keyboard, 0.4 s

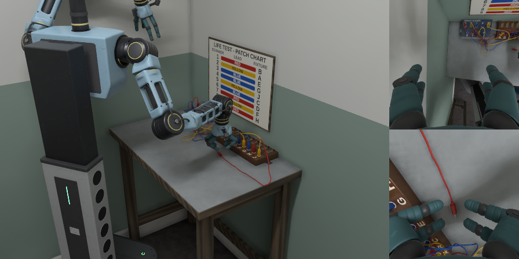R 102 809 1488, 0 100 5, -98 1 -20, 30, tips 19 -23 109, 19 23 109, -19 23 109, -19 -23 109. L -221 353 1785, 9 96 27, 59 17 -79, 112, tips 19 66 131, 19 -66 131, -19 -66 131, -19 66 131. Base. Camera 853, -1 43 90, 100 2 0

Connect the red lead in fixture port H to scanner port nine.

R> d5 f29 w3 i1 q8 j1 x10 thumb 0 6 0 index 0 -6 0 middle 0 -5 0 ring 0 5 0
